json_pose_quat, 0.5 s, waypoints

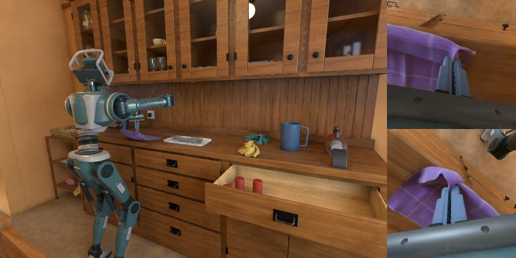R 312 -81 284, 1 0 -100, -78 62 -1, 2. L 336 91 284, 0 0 -100, 8 100 0, 2. Base. Camera -851 -1266 599, 85 50 -20, 50 -87 -3
{"right": {"position": [0.312, -0.081, 0.284], "rotation": [0.003, -0.435, 0.900, -0.002], "gripper": 0.002}, "left": {"position": [0.336, 0.091, 0.284], "rotation": [0.001, 0.038, 0.999, 0.000], "gripper": 0.002}, "base": [0.000, 0.000, 0.000]}

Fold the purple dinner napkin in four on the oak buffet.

{"right": {"position": [0.318, -0.082, 0.284], "rotation": [0.001, -0.436, 0.900, 0.000], "gripper": 0.003}, "left": {"position": [0.342, 0.091, 0.284], "gripper": 0.003}}
